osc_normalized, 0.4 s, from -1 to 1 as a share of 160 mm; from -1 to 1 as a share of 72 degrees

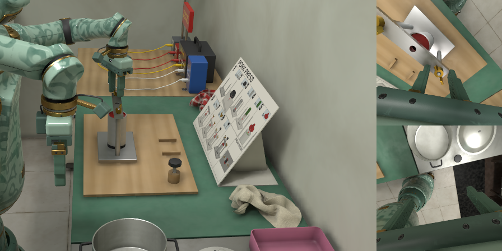R 279 -368 298, 0 0 -100, 0 -100 0, 110. L 424 266 189, 0 0 -100, -50 87 0, 38. Base. Camera 329 -1328 875, 19 88 -45, 98 -17 8

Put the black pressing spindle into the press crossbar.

[0.000, 0.000, 0.000, 0.000, 0.000, 0.000, -1.00, 0.017, -0.033, 0.148, 0.000, 0.000, 0.035, 0.32, 0.000, 0.000, 0.000]
